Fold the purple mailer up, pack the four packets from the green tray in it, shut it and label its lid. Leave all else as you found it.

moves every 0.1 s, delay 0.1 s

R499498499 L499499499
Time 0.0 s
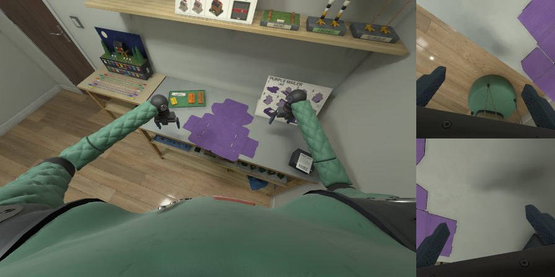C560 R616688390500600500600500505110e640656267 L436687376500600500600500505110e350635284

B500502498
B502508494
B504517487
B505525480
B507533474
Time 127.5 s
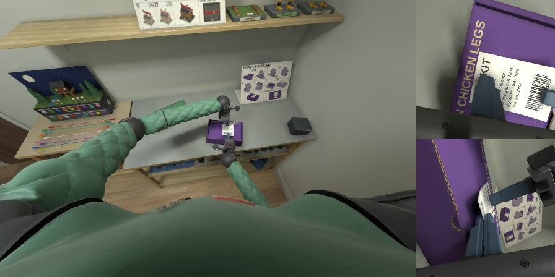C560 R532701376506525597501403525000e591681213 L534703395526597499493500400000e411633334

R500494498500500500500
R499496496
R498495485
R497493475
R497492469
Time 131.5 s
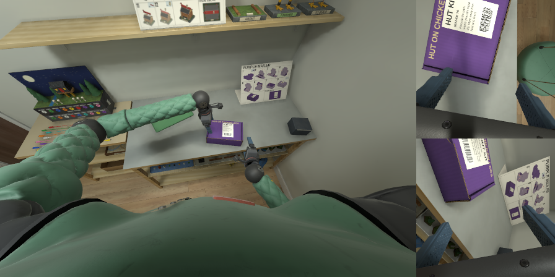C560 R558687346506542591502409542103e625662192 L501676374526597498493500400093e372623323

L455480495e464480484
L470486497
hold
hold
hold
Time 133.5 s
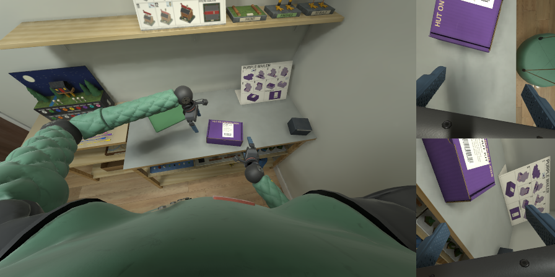C560 R558687346506542591503409542110e625661192 L484669372526597499493500400110e358616316

done
